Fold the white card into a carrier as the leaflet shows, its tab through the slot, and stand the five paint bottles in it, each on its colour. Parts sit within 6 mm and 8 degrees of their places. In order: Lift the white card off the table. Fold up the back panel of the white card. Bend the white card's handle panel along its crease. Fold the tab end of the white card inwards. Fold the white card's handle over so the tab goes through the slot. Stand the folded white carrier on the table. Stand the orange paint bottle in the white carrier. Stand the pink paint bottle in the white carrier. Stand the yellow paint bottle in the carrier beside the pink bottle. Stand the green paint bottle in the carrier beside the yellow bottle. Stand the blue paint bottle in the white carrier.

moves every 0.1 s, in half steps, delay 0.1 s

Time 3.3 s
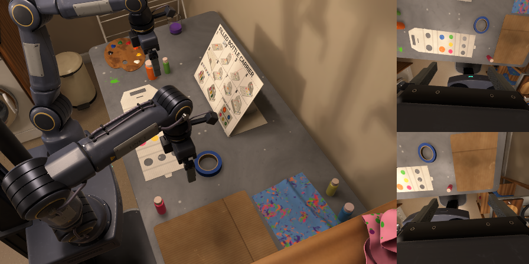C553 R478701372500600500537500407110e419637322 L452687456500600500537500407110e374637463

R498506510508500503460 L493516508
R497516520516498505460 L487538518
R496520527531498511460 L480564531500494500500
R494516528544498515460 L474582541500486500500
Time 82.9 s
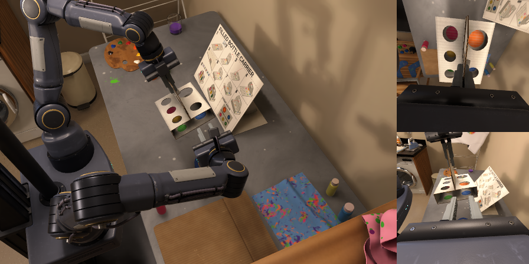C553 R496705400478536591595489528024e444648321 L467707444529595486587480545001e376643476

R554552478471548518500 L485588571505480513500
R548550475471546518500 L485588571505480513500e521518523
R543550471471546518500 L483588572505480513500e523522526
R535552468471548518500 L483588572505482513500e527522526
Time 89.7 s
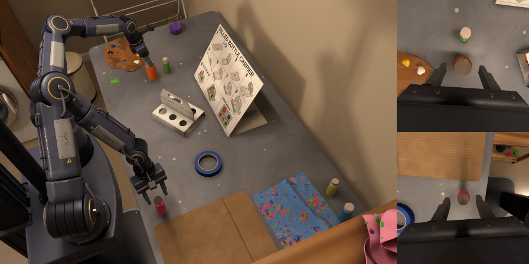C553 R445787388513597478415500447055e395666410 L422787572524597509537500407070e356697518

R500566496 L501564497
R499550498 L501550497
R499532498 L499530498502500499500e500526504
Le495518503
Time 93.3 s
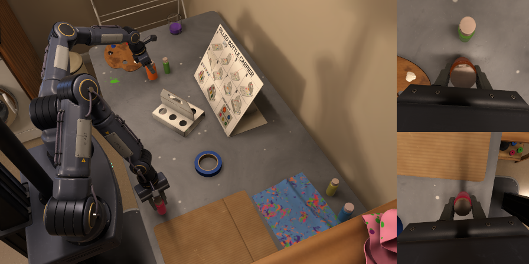C553 R445799387514597478415500447032e407672415 L422799572524597509537500407047e357704520

hold
L498498496
R499496498 L498494496
R498478496 L498476496
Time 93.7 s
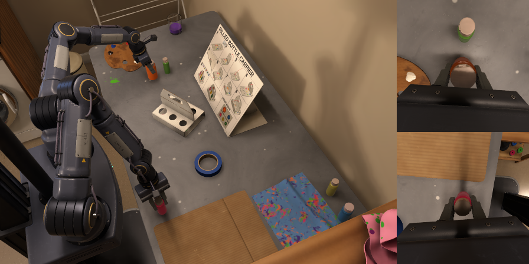C553 R446799387514597478415500447032e406672415 L423799572524597509537499407047e357704520

R501456497 L501454497
R510440497500494500500 L511434487
R522438500500486500500 L526426475500504500500
R538446500500468500500 L548428457500514500500
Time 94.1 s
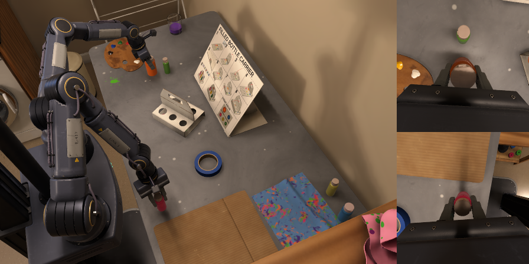C553 R448788387515597479418500443032e399665410 L425787570524597509536500407047e357696518

R548456502500452500500 L563436444500524500500
R551464503500444500500 L573442437502536499500
R552468504502442499500 L572444435500544500500e525486496
R550468505502440499500 L573442432500548500500e530492498
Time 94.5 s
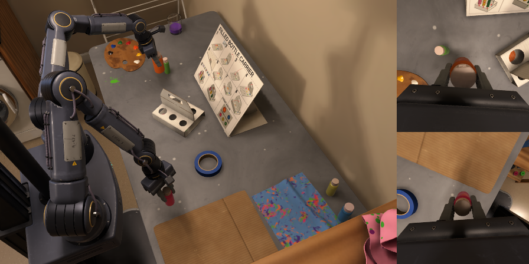C553 R458780388521597486445500417032e406656401 L439775557526597503513500401047e362689517

R549468504499442498500 L573442432500550500500e535496498
R547468505499442498500 L572442431500552500500
R547468505500442500500 L571442429500552500500
R547470503500442500500 L565446425500552500500
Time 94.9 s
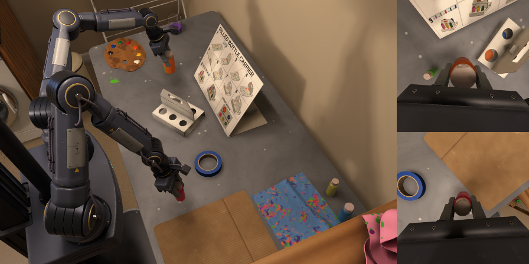C553 R469773390525597496484500401032e416648389 L454763543525597494476500403047e370688516

R547470503500442500500 L558448418499554498500
R546468505502442499500 L547452408499556498500
R547466503502442499500 L534458401500556500500e528494492
R552464504500446500500 L522464396500554500500e521494493
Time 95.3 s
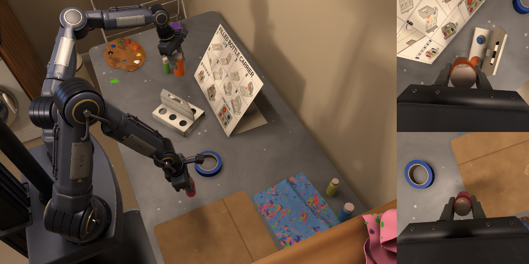C553 R479767391525597507526500404032e426643374 L465754525521597484440500420047e378686514

R558460503500454500500 L513470392500552500500e519490493
R553462502500474500500 L503474390500550500500e514488493
R543470500502490499500 L499478386500550500500
R522484500 L495480387500542500500
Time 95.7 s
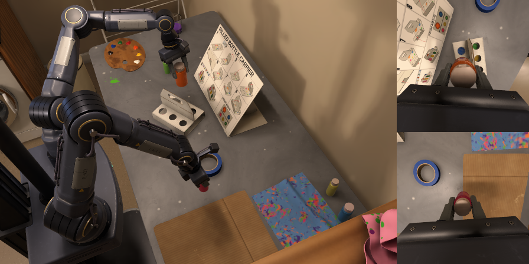C553 R490760392523597512547500412032e432641365 L466749502513597478415500448047e380683512

L496478389500532500500
L498478393499520498500
R499498498 L498480402497510499500e519486488
L499484420e517490489
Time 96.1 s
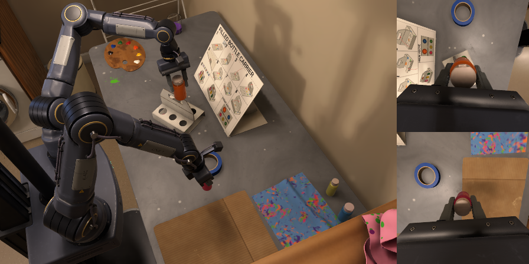C553 R491759392523597513547500412032e432641364 L466745480510597476407500463047e384678509

L498488445500500500500e513492491
L498492470
hold
R497498499 L499498498
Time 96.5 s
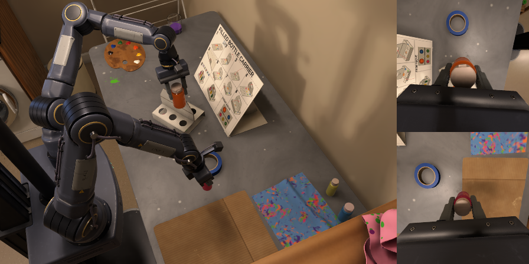C553 R491759392523597513547500412032e432642364 L466744473510597476407500463047e385677508

hold
hold
hold
L497498499
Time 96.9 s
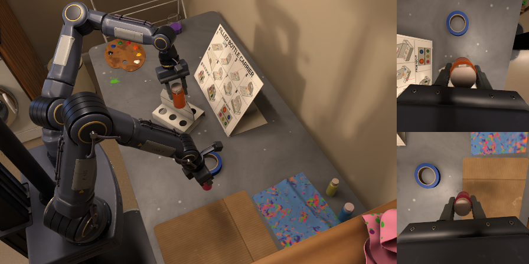C553 R491759392523597513547500412032e432642364 L466744473510597476407500463047e385677508

L497500499
hold
hold
hold
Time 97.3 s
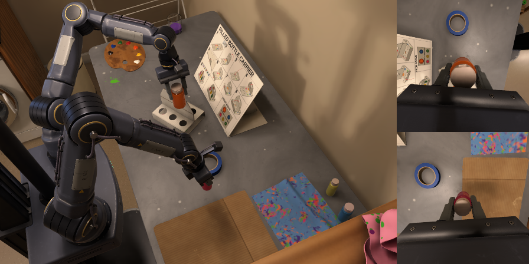C553 R491759392523597513547500412032e432642364 L466744473510597476407500463047e385677508

B503500504
B510498515
B521496531
B532495547
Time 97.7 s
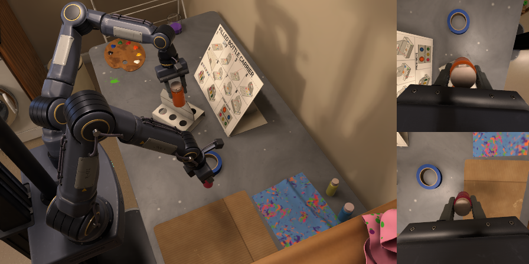C553 R494759398523596514551500414032e437642368 L465744478511597477409501458047e384677509

R504500500498500501500 B540495559
B546495568
B548494571
B547494570
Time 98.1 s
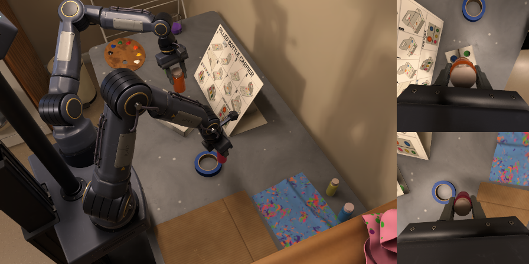C553 R508759427519597517566500425032e456642388 L464744500515597479418500442047e378677516

B543495564
R495498496 B536496554
B528496542
B517497526
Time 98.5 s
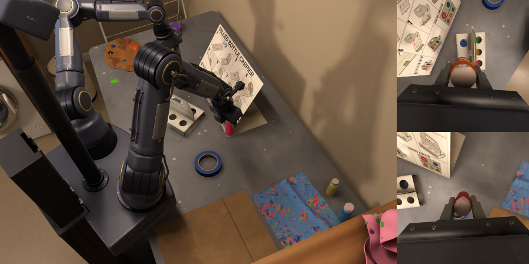C553 R514759454516597519577500436032e469642406 L459744519518596481429500430047e371677520

hold
R498498496502500499500
R498498496
hold
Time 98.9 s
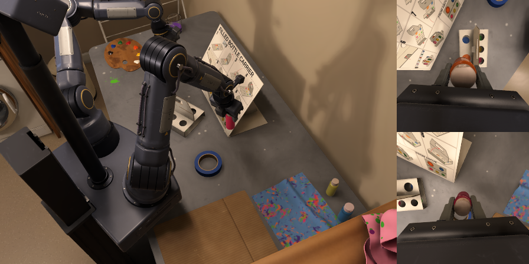C553 R514759456516597520578500438032e471642408 L458744520519597482430500428047e370677520

hold
hold
hold
R479500507 L500512500500506500500
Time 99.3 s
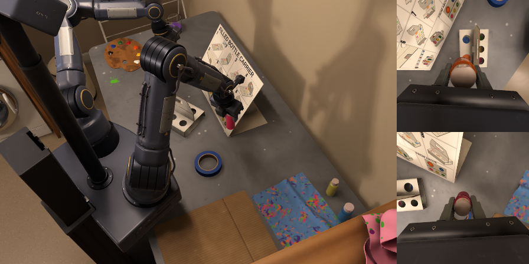C553 R514759457516597520578500438032e471642408 L458744521519597482430500428047e370677520

R457504518 L502528504500516500500
R430506530 L503532505500532500500
R409508538 L503528505500548500500
R399510544 L501526502500558500500
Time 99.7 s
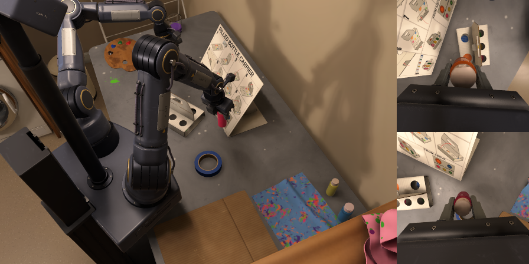C553 R501761463516597520578500438032e462642413 L459750522514596478416500446047e374683523

R397510545 L499524503500560500500
R395510546 L501524502502560499500e531540516
R395510546500498500500 L501524502502558499500e530540514
R395512546 L499524503500560500500
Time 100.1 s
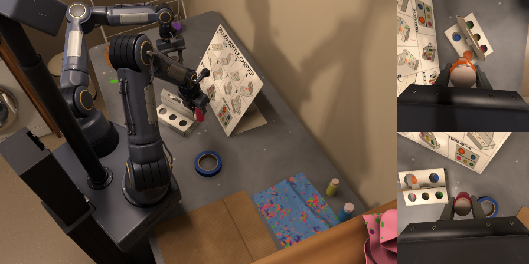C553 R479763473517597520579499438032e445645419 L459756523504597474401500486047e380691527

R397510545 L499522503500560500500
R399510544 L499522503500558500500
R397510545 L499524503502558499500
R397510545501498502500 L499524503502558499500e530528505
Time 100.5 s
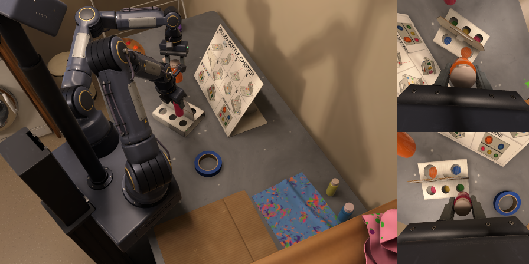C553 R458766483517597520579499438032e428651423 L459762524493597475404501529047e386696528

R397510545 L498524501501558502500
R408514544 L499526498500546500500
R423520543e444546518 L495532496500530500500
R451534544e465550532 L488544486500516500500
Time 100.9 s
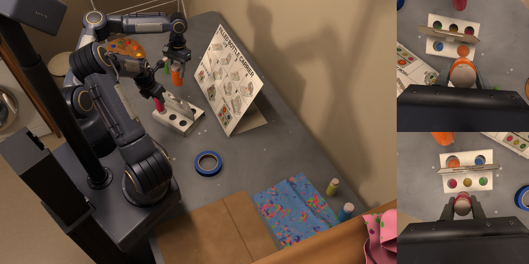C553 R438770493516597520579500439032e415659426 L458768525485597479419500559047e390701528

R484548542 L483554477
R511556539 L480558470
R523558535 L477558465
R523550526 L478550466e482524505
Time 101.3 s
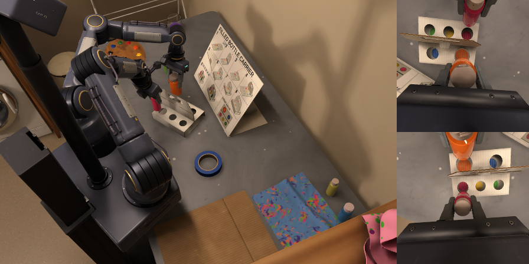C553 R438781502516597520579500439032e415669436 L454780519484596479421500561047e388706529

R516538517 L483538477e488522504
R509520509 L493520486e496514502
Le498508501
hold
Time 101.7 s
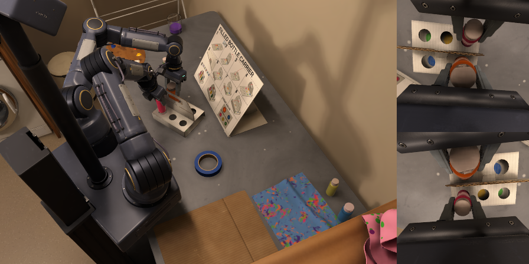C553 R440787505516597520579500439032e417673440 L452786516484597479421500561047e386709530

L499496498
hold
hold
R501500497 L501500497
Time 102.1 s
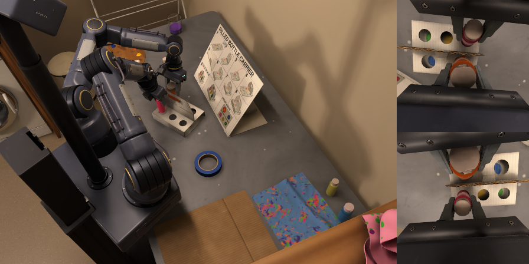C553 R440786505516597520579500439032e417673440 L452786516484597479421500561047e386709530

R502504499 L502504499
R502508499 L502506499
R501510497 L501508497
R499510498 L501510497
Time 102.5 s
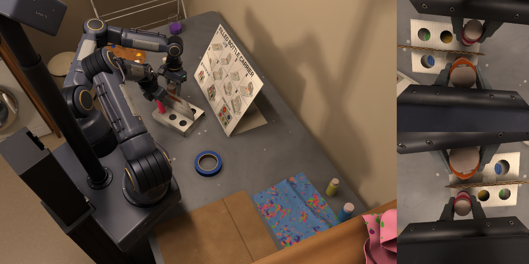C553 R440788505516597520579500439032e417674441 L452788517484596479421500561047e386710530

R499508498 L501510497
R499508498 L501508497
R501510497 L501508497
R501510497 L499510498
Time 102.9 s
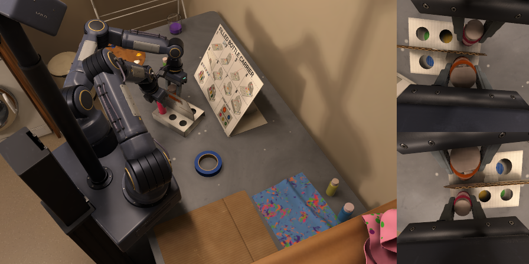C553 R440791505516597520579500439032e417676442 L452790517484596479421500561047e387711530

R501510497 L499510498
R501508497 L499508498
R501510497 L501508497
R501510497 L501508497
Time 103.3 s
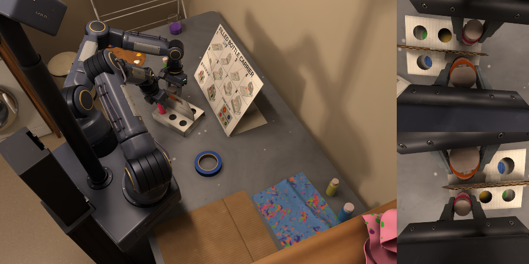C553 R440793505516597520579500439032e417678443 L452793517484596479421500561047e387712530

R501510497 L501510497
R501508497 L501510497
R499508498 L501510497
R499510498 L499508498
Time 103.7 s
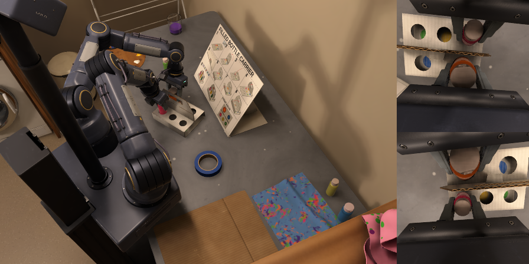C553 R440795505516597520579500439032e418679444 L453795517484596479421500561047e388714530

R501510497 L499508498
R501508497 L499508498
R499508498 L501510497
R499506498 L501506497
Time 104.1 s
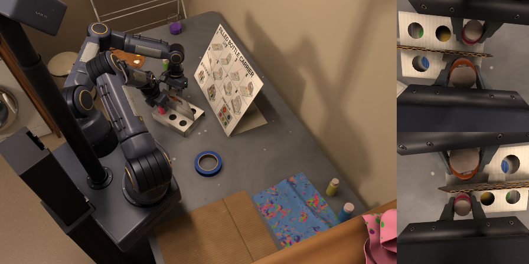C553 R440798505516597520579500439032e418681445 L452797517484596479421500561047e388715530

L501502497
R500500496
hold
hold
